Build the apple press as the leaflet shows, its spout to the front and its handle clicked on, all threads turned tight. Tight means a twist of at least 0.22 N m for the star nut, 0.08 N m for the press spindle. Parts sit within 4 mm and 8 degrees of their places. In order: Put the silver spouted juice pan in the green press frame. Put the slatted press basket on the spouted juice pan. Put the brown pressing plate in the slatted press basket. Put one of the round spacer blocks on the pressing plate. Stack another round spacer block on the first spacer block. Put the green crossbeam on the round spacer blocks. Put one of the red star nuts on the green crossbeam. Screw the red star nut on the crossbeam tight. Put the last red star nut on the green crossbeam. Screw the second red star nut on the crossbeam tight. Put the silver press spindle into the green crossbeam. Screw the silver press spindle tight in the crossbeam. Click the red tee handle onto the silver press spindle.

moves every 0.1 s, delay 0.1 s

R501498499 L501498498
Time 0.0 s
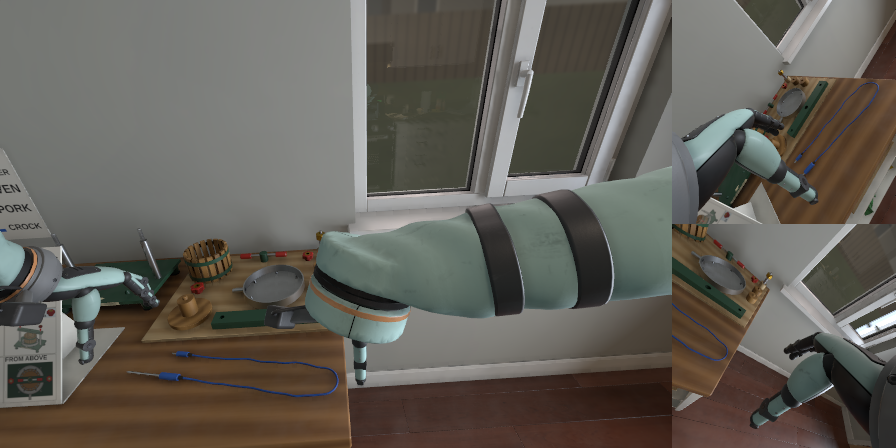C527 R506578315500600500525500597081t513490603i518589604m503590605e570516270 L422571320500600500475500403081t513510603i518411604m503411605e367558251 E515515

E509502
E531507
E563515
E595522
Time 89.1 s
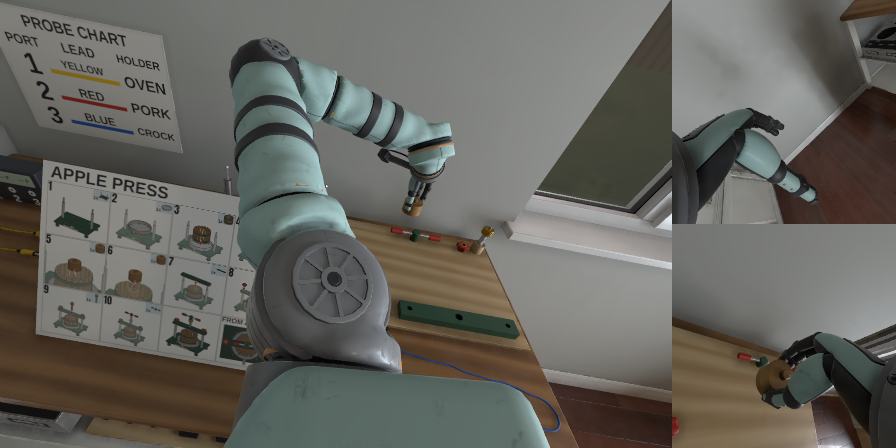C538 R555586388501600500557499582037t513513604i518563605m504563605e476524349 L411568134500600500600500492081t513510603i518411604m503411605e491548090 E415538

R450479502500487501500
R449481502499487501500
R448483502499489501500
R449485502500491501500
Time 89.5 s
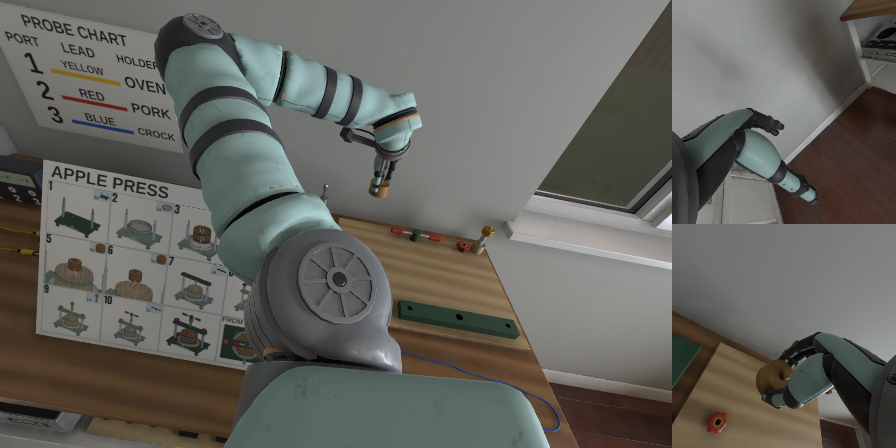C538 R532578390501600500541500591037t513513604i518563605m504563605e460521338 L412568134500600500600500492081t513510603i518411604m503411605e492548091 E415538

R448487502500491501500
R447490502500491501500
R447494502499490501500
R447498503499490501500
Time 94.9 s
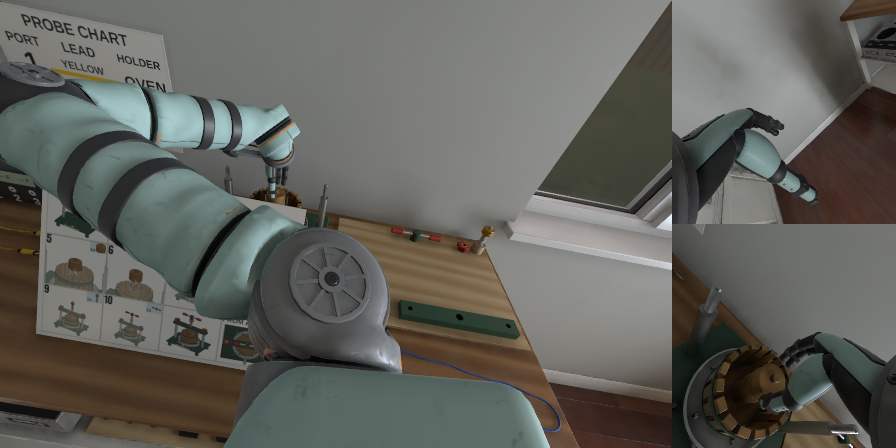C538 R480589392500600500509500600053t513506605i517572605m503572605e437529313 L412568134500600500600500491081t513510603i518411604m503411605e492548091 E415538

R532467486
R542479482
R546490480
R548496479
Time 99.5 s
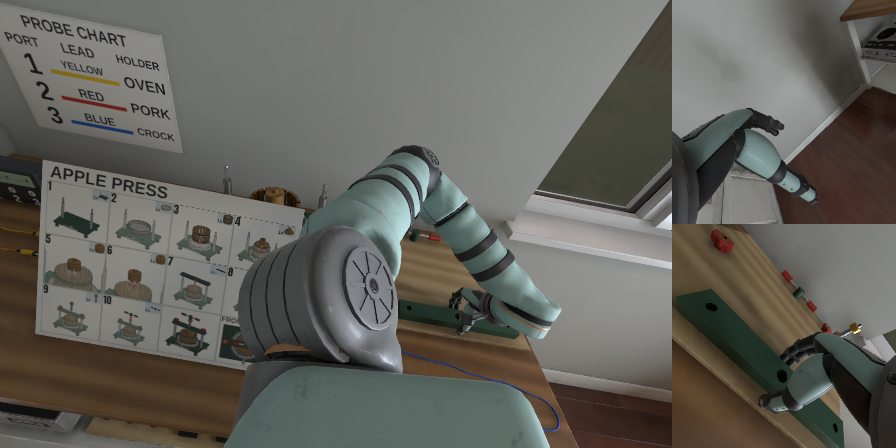C538 R590630341500600500509500600052t513507605i517572605m503572605e538551351 L411568134500600500600500491081t513510603i518411604m503411605e491548091 E415538

hold
Rt500503500i500497500m500497500
Rt500505500i500495500m500495500
Ri500495500m500495500
Rt500505500i500495500m500495500
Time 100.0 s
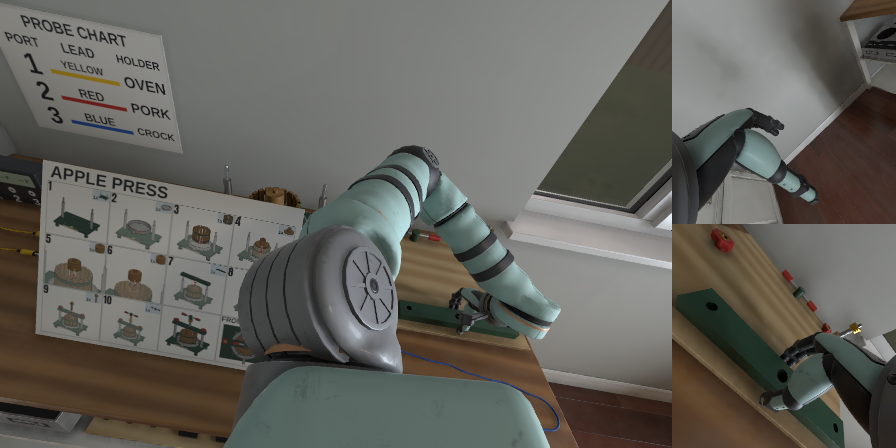C538 R590630341500600500509500600045t513511605i517568605m503568606e538551351 L411568134500600500600500491081t513510603i518411604m503411605e491548091 E415538

Rt499504500i500495500m500495500
Rt499504500i500495500m500495500
Rt500504500i500495500m500494500
Rt500504500i501500500m500494500
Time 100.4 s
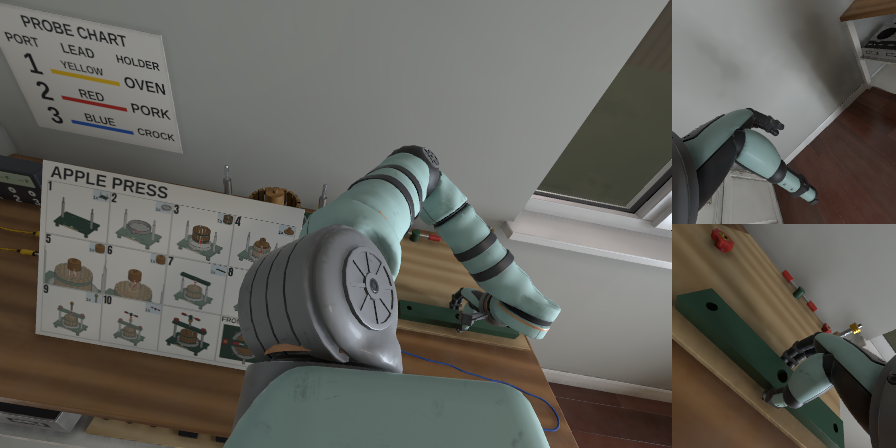C538 R590630341500600500509500600035t513515605i518563605m503563606e538551351 L411568134500600500600500491081t513510603i518411604m503411605e491548091 E415538

Rt500502500i500498500m500499500
Rt501510499i500494499m500497499
Rt501517496i499488497m500495497
Rt501519495i500487497m500493497
Rt501520495i500486497m500491498
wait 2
R498483501
R493468503
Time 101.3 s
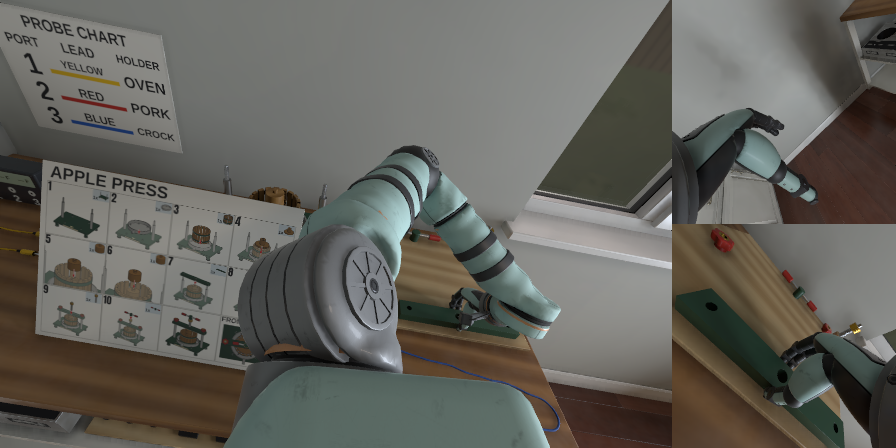C538 R590629341500600500509500600033t513516604i518561605m503562606e538551351 L411568134500600500600500491081t513510603i518411604m503411605e491548091 E415538

R480463509
R467462515
R460463518
R458466518
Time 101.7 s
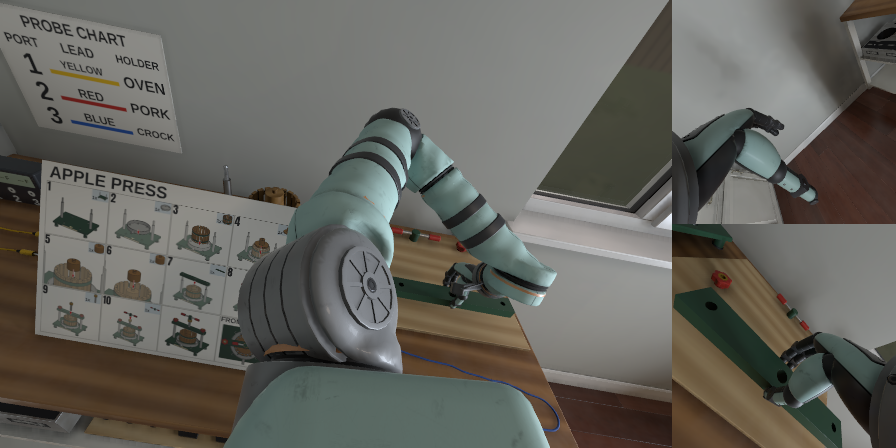C538 R577612347501600500509500600033t512516605i518561605m503562606e522536355 L411567134500600500600500492081t513510603i518411604m503411605e491548090 E415538

R459467518
R459467519
R459468519
R459467519
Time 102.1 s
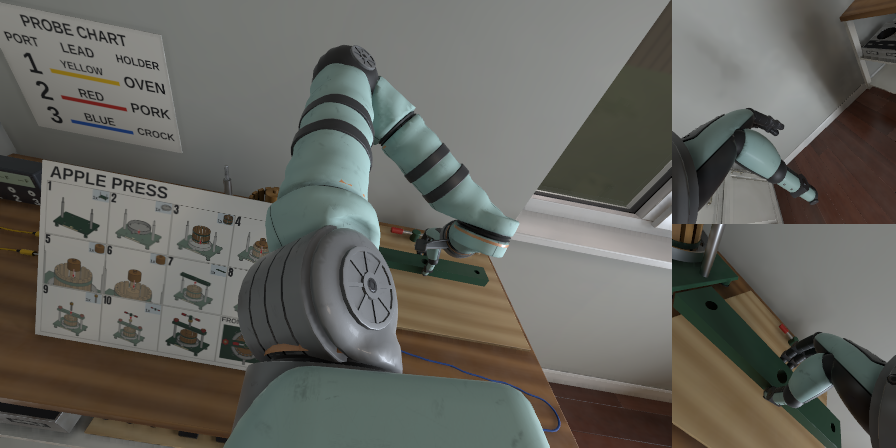C539 R558599355501600500509500600033t512516605i518561605m503562606e501519353 L411567134500600500600500492081t513510603i518411604m503411605e491548090 E415538

R459467518
R459468518
R459470519
R459471520
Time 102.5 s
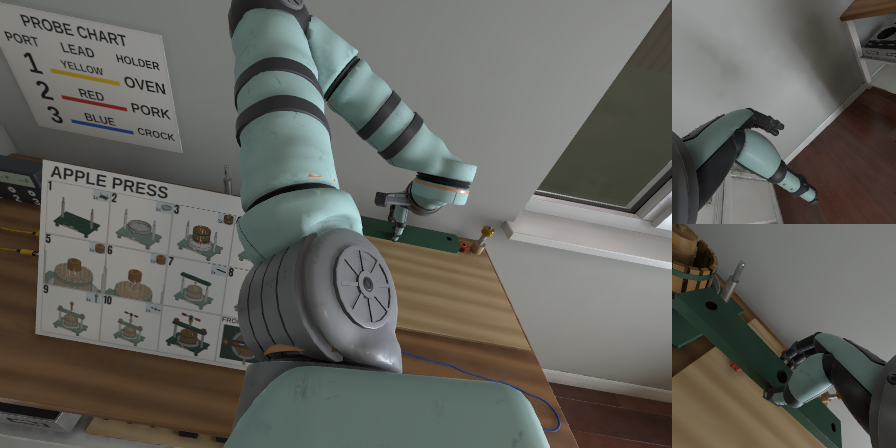C538 R542587363500600500509500600033t512516605i518561605m503562606e483510345 L411568134500600500600500492081t513510603i518411604m503411605e491548090 E415538

R458472520e456487463
R457473520
R456475520
R455478520
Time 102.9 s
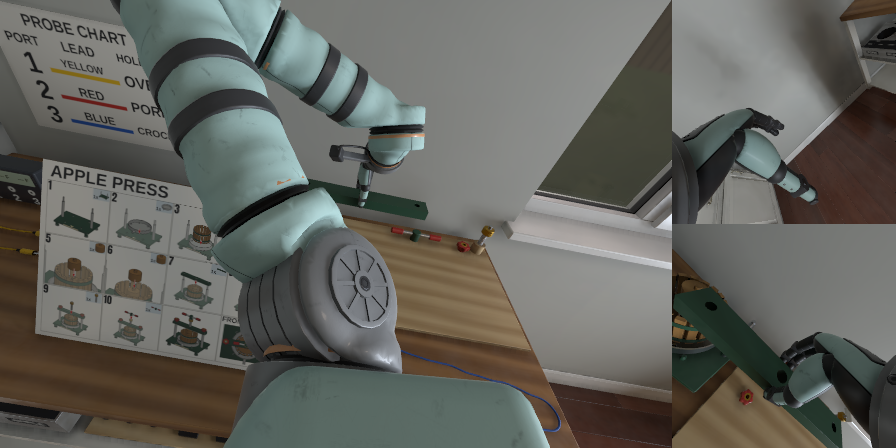C538 R520575373500600500509500600033t512516605i518561605m503562606e459505325 L412567134500600500600500492081t513510603i518411604m503411605e492548091 E415538

R454482521t503520495i499487497m501492497
R454487521
R454492522
R453497522
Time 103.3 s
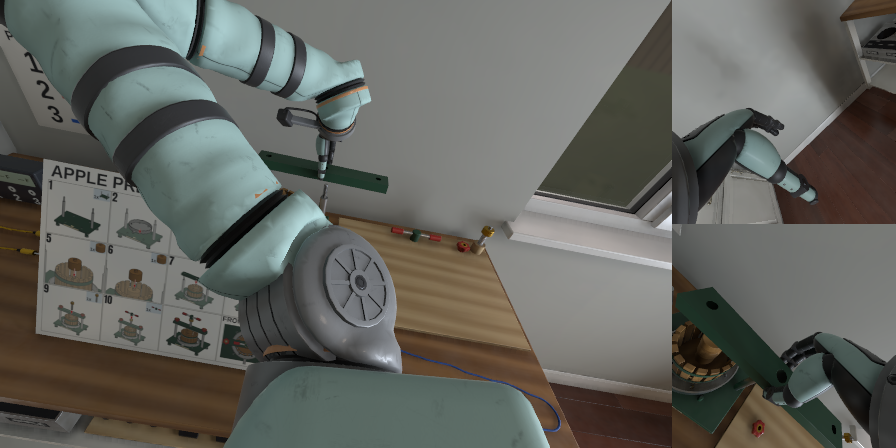C538 R502570382501600500509500600033t514516605i518561605m504561606e450507315 L412567134500600500600500492081t513510603i518411604m503411605e492548091 E415538

R453500522
R456504521
R470512514
R485517507
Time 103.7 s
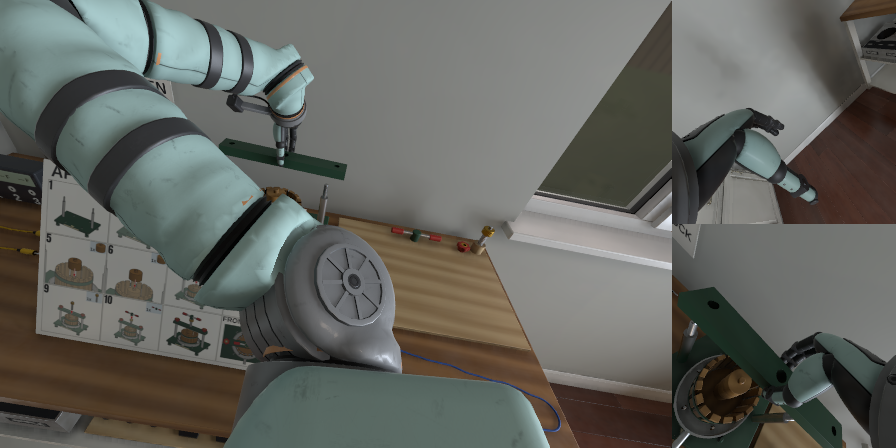C538 R480574391501600500509500600033t514516605i518561605m504561605e442515309 L412567134500600500600500491081t513510603i518411604m503411605e492548090 E415538

R496511502t500520495
hold
hold
hold
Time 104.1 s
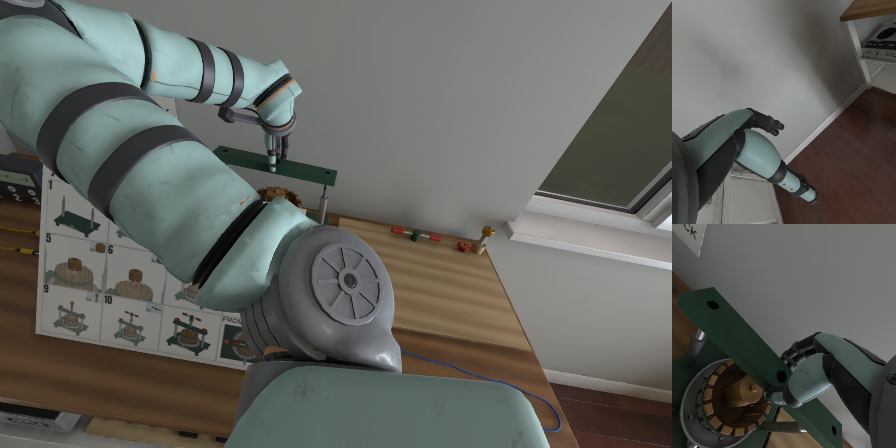C538 R479578392500600500509500600033t514516605i518561605m504561605e441517310 L412567134500600500600500491081t513510603i518411604m503411605e492548090 E415538

hold
R501497500
hold
hold
hold
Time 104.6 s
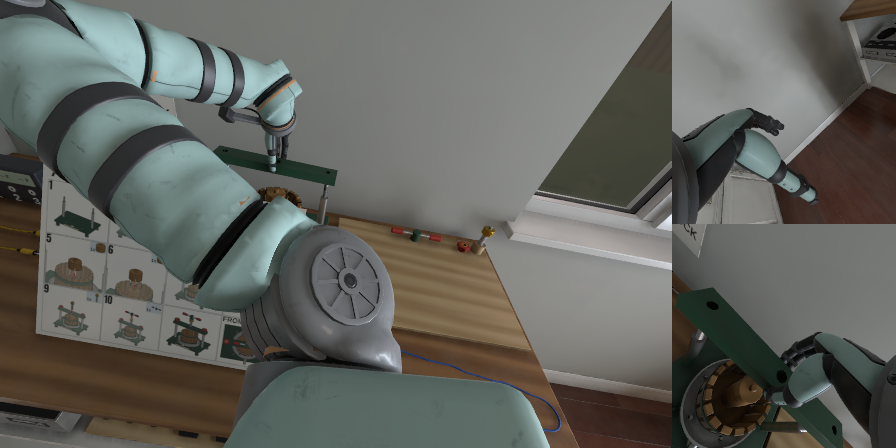C538 R479578392500600500509500600033t513516605i518561605m504561605e441517310 L412567134500600500600500491081t513510603i518411604m503411605e492548090 E415538

hold
hold
hold
R502497499
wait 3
R502501499500499500500
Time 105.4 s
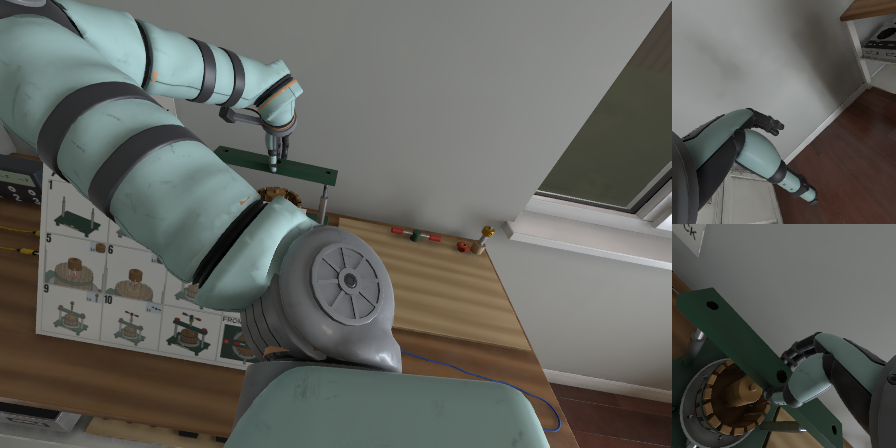C538 R479578392500600500509500600033t513516605i518561605m504561605e441517310 L412567134500600500600500491081t513510603i518411604m503411605e492548090 E415538

R502505499500498499500
R502505499
R501503500
R501502500t499520495
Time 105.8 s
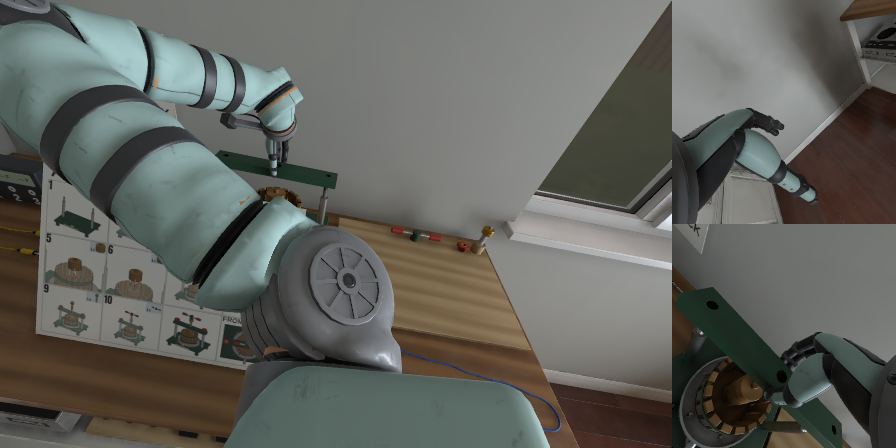C538 R479580392501600500507500600033t513516605i518561605m504561605e441518311 L412567134500600500600500491081t513510603i518411604m503411605e492548090 E415538

R501501499
R501500499
R501498499
hold
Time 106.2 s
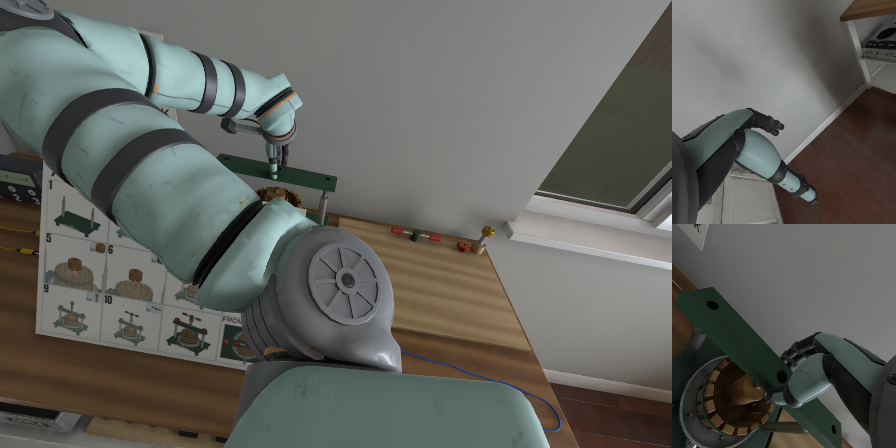C538 R479582392501600500508500600033t513516605i518561605m504562605e440519311 L412567134500600500600500491081t513510603i518411604m503411605e492548090 E415538

hold
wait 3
R501503499
R501508499499500499500
R501510500
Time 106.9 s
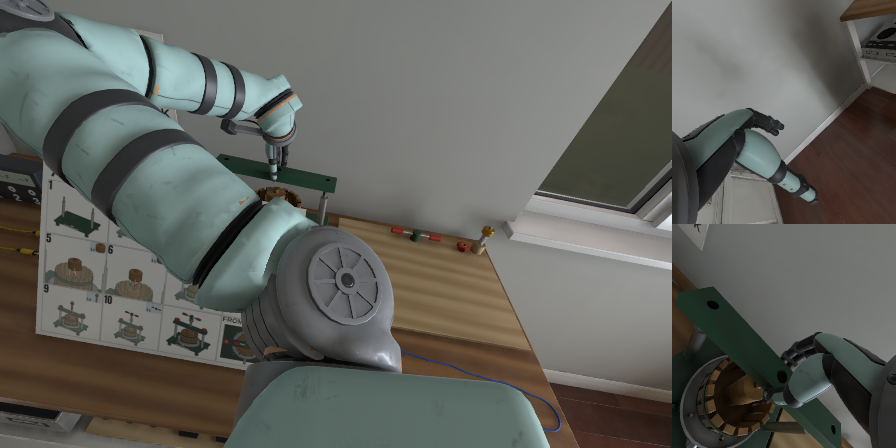C538 R479584392501600500508500600033t513516605i518561605m504562606e440521312 L412567134500600500600500491081t513510603i518411604m503411605e492548090 E415538

R501511500
R501508499
R502505499e499503501
R502501499
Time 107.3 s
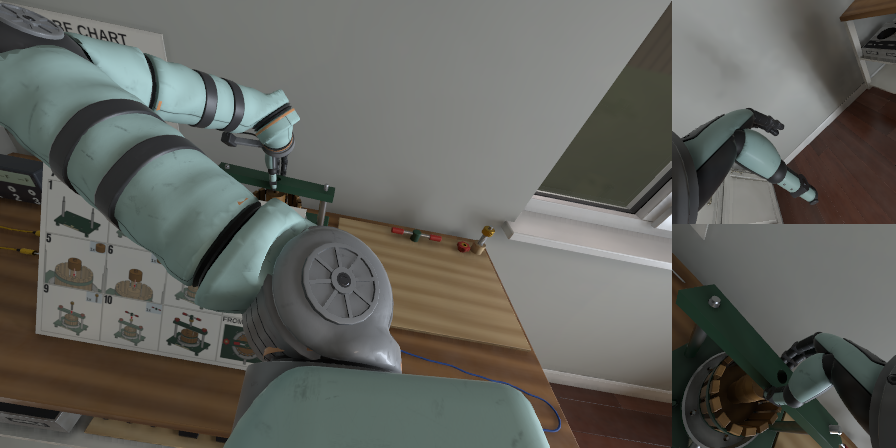C539 R479589392502600499508501600033t513516605i518561605m504562605e439523313 L412567134500600500600500491081t513510603i518411604m503411605e492548090 E415538

R501498499
hold
hold
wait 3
R501499499t500510498i500493499m500496499
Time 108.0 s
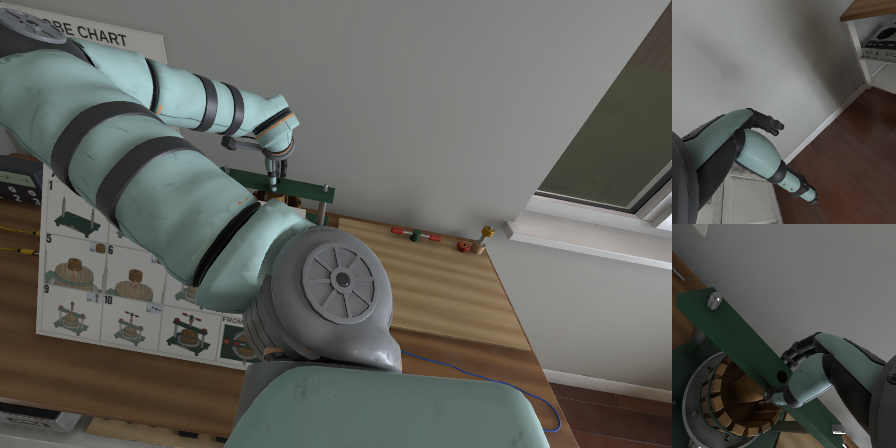C538 R479590392502600499508501600033t512516605i518561605m504562605e439524313 L412568134500600500600500491081t513510603i518411604m503411605e492548090 E415538

Rt499500500i500499500m500499500
Rt500499500i500501500m500501500
Rt500498500i500502500m500502500
Rt500498500i500502500m500502500
Rt500497500i500502500m500503500
Rt500494500i500506500m500506500
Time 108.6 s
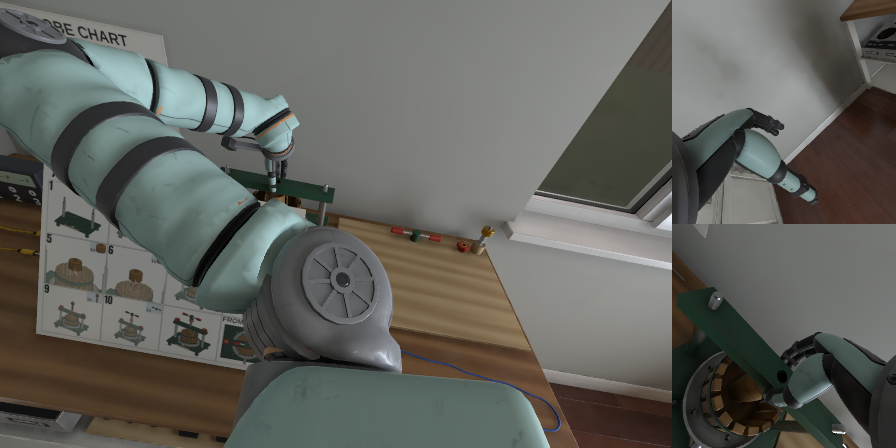C538 R479590392502600499508501600038t512513605i518564606m504564606e439524313 L412568134500600500600500491081t513510603i518411604m503411605e492548091 E415538

Rt500495500
Rt500497500
hold
hold
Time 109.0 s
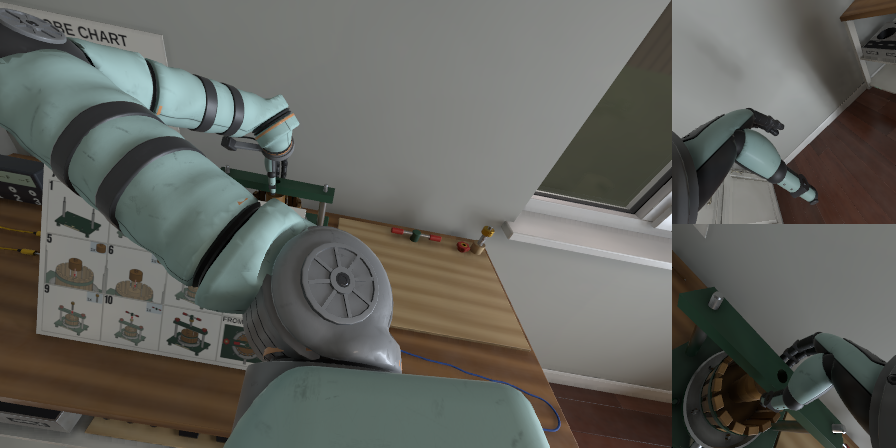C538 R479590392502600499508501600048t512509605i518570606m504570606e439524313 L412568134500600500600500491081t513510603i518411604m503411605e492548091 E415538

hold
hold
hold
R501499501
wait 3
R503484499
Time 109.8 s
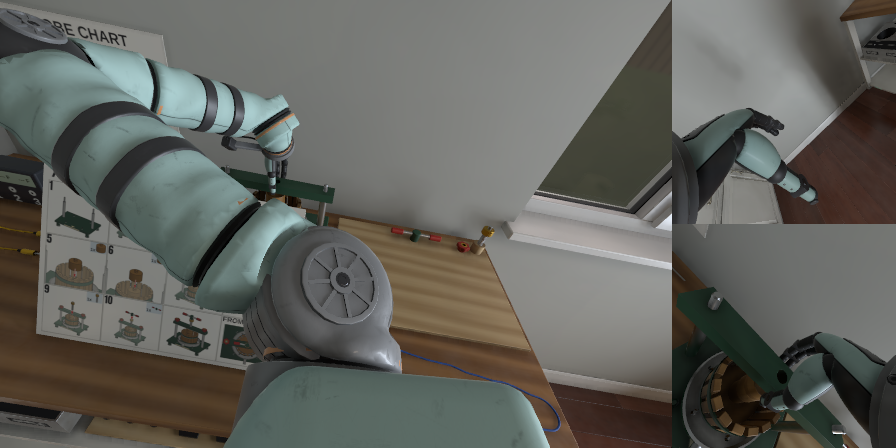C538 R479590392502600499508501600048t512509605i518570606m504570606e439524313 L412568134500600500600500491081t513510603i518411604m503411605e492548091 E415538

R507470496501498500500t500501500m500499500
R520474485501492500500i500499500e510477497
R533485474500486501500
R541492470499484501500
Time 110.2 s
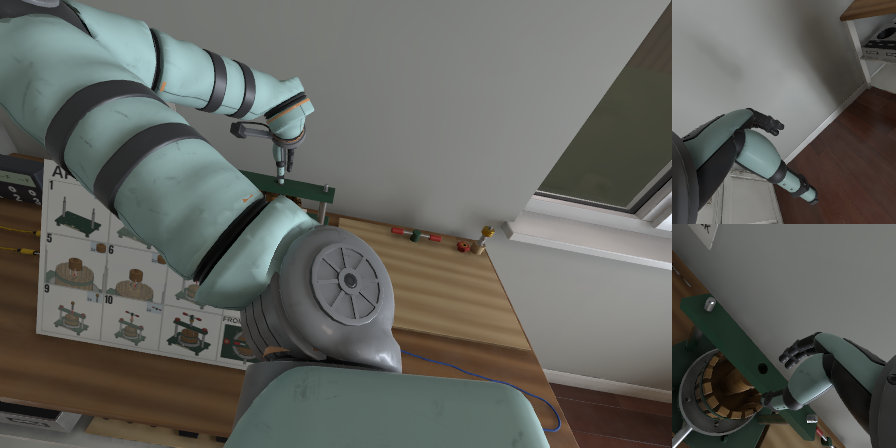C538 R487580386501600500496500600047t512509605i518569606m504569606e444514313 L412568134500600500600500492081t513510603i518411604m503411605e492548091 E415538

R544496469499483500500
R544501472499482501500
R543506476499481501500
R542513483499481500500
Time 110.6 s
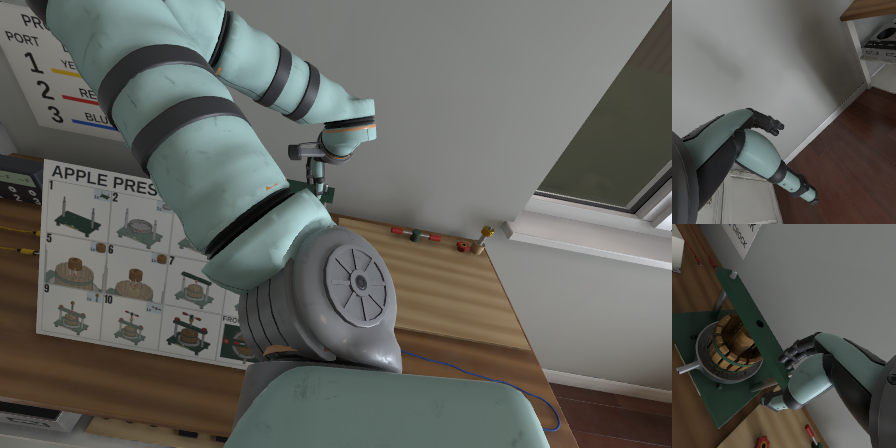C538 R504580375500600500472500596047t512510605i518569606m504569606e453507321 L412568134500600500600500491081t513510603i518411604m503411605e492548091 E415538

R540519490499482500500
R537526497500482500500
R535532503500482500500
R534536508500483500500
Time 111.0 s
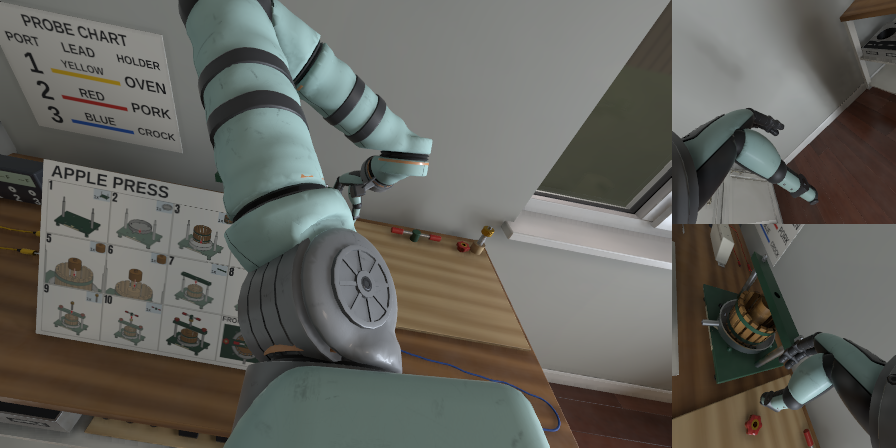C538 R520590371500600500446500584047t512510605i518569606m504569606e473508339 L412567134500600500600500491081t513510603i518411604m503411605e492548091 E415538

R532539512500483500500
R530541513500483500500
R527540512500484500500
R518535508501490499500
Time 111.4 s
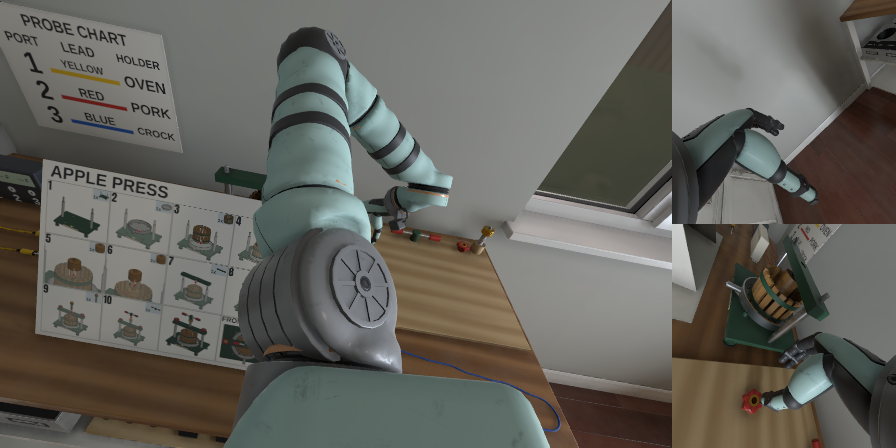C538 R535611377499600499423500564047t512510605i518569606m504569606e500523354 L412567134500600500600500491081t513510603i518411604m503411605e491548090 E415538

R509527504501497499500
R503514501
hold
hold
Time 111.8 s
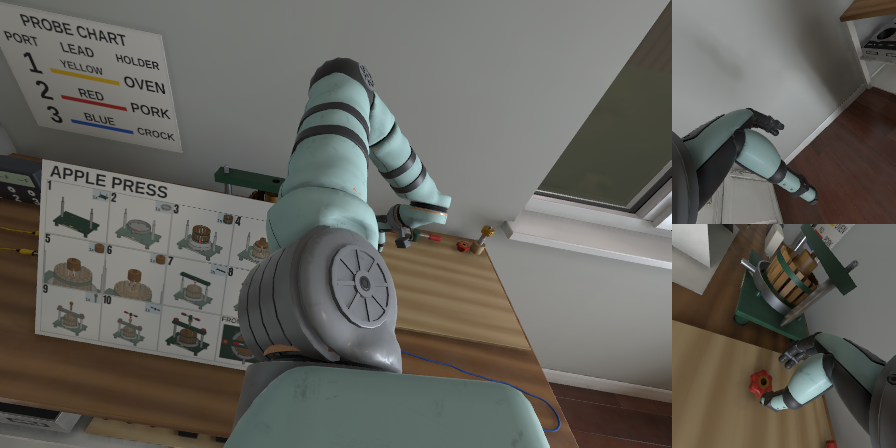C538 R537619378500600500421500562047t512510605i518569606m504569606e506527356 L411567134500600500600500491081t513510603i518411604m503411605e491548090 E415538

R501498500500500500500
hold
hold
hold
hold
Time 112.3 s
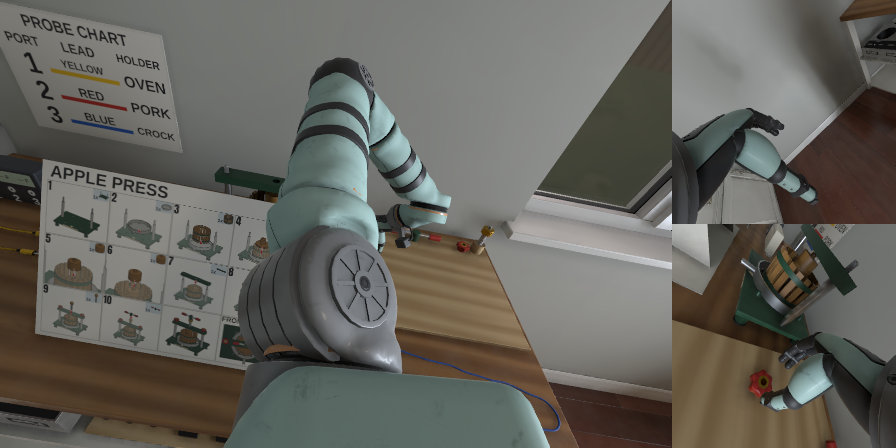C538 R537619378500600500421500562047t512510605i518569606m504569606e506527356 L412567134500600500600500491081t513510603i518411604m503411605e491548091 E415538

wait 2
R500509500
R499519499500499500500
R500520499
R501517500
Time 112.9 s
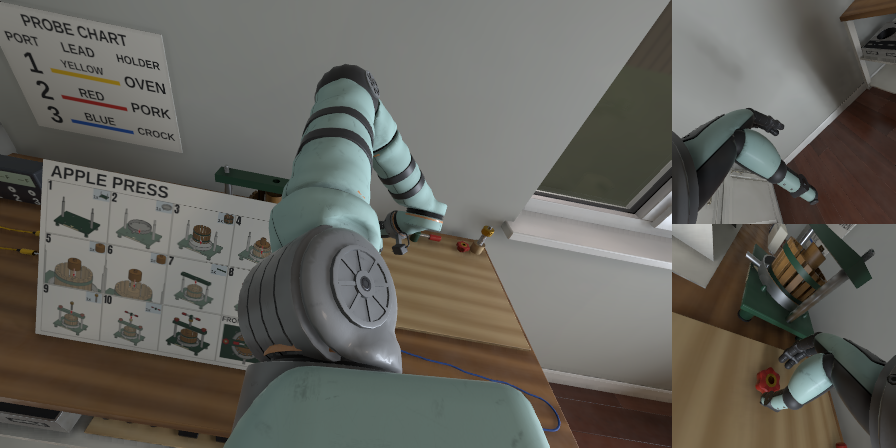C538 R537625378500600500421500561047t512510605i518569606m504569606e508529356 L412568134500600500600500491081t513510603i518411604m503411605e491548091 E415538

R501509500
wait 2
Rt500503500i500497500m500497500
Rt500505500i500495500m500495500
Rm500494500
